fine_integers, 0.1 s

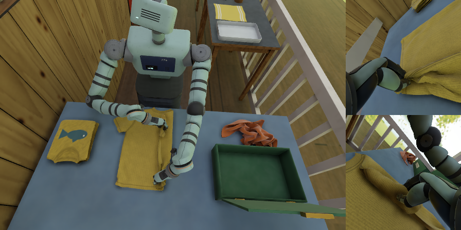R 419 47 828, 2 26 -97, 7 96 26, 1, tips 13 35 102, 17 48 104, 4 49 104. L 699 61 826, -1 1 -100, -50 87 1, 0, tips 14 -35 103, 17 -48 105, 4 -47 104. Base. Camera 875 85 1697, -53 2 -85, -5 100 5
41890,4664,82797,1128,31066,4127,72,1309,3528,10217,1731,4820,10426,369,4899,10422,69893,6099,82614,8051,-30330,-98,36,1386,-3486,10294,1746,-4818,10496,388,-4746,10406,0,0,0

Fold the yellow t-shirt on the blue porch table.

41906,5444,82848,1137,31066,4120,10,1417,4694,9717,1686,3880,10030,319,4526,10266,70039,6853,82714,7923,-30387,20,0,1448,-4808,9751,1680,-3807,10069,401,-4327,10221,-1,-15,1
